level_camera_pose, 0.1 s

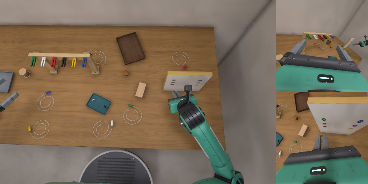R 151 883 267, -16 74 65, 97 0 23, 6. L -574 767 267, 65 11 75, 76 -21 -62, 110. Base. Camera 1855, -3 95 30, 100 3 0
R538721317484574565597500523006 L357692317565511575576479438110 B500500500

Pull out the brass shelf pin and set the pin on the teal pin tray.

R530723319483575564597500526000 L356692317565511575576479438110
